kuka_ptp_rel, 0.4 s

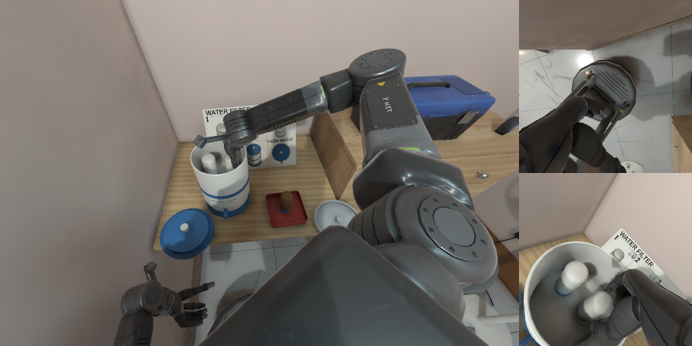R joints 100 56 -118 112 48 -65 91, 484 -282 247, -1 0 -100, 95 -32 -1, 33, tips 16 14 124, 15 80 126, 6 43 68, -10 42 59, -22 40 54. L joints 1 12 -31 92 36 -91 114, 241 19 -18, -26 -83 -50, 12 -54 83, 96, tips 15 12 123, 21 -106 124, 4 -106 125, -13 -107 122, -28 -104 102. Torso joints 388. Base. Head -39 50. Camera 50 -51 736, 50 -41 -76, -63 -77 0

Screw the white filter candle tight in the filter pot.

R: PTP_REL {A1 6.96, A2 3.87, A3 -8.31, A4 -5.20, A5 20.09, A6 24.33, A7 -45.32}
R: GRIP(32.7)
R: SET_middle({middle_x 0.0, middle_y 0.3, middle_z 1.2})
R: SET_ring({ring_x 0.1, ring_y -0.6, ring_z 2.8})
R: SET_little({little_x 0.5, little_y -0.7, little_z 1.9})
L: PTP_REL {A1 -0.07, A2 0.12, A3 0.11, A4 0.72, A5 0.10, A6 -0.51, A7 0.26}
SET_torso({t1 -3.3})
